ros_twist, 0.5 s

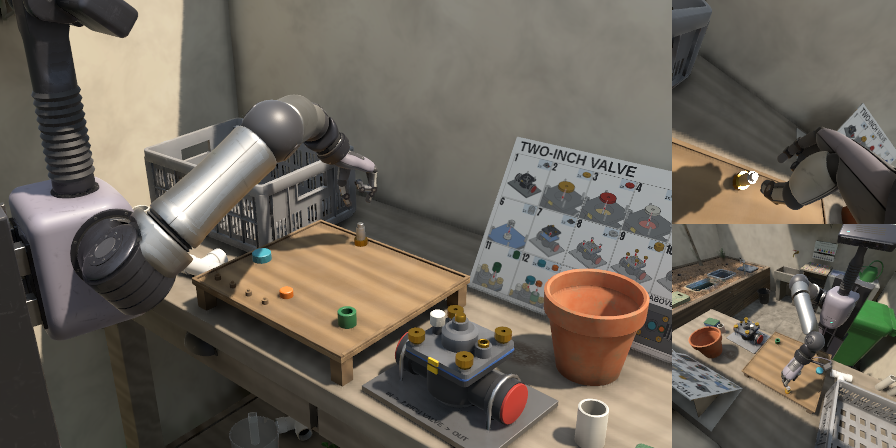R 594 70 156, 0 0 -100, 98 -18 0, 17, tips 13 19 104, 13 60 105, 6 37 62, -8 34 55. Base. Camera -179 -1133 768, 47 78 -42, 85 -53 -4

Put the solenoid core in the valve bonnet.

twist: {linear: {x: 0.001, y: 0.000, z: -0.042}, angular: {x: 0.00, y: 0.00, z: 0.01}}
gripper: {position: 0.017}
thumb: {thumb_x: 0.000, thumb_y: 0.000, thumb_z: 0.000}
index: {index_x: 0.000, index_y: 0.000, index_z: 0.000}
middle: {middle_x: 0.000, middle_y: 0.000, middle_z: 0.000}
ring: {ring_x: 0.000, ring_y: 0.000, ring_z: 0.000}
cmd_vel: {linear: {x: 0.000, y: 0.000}, angular: {z: 0.000}}
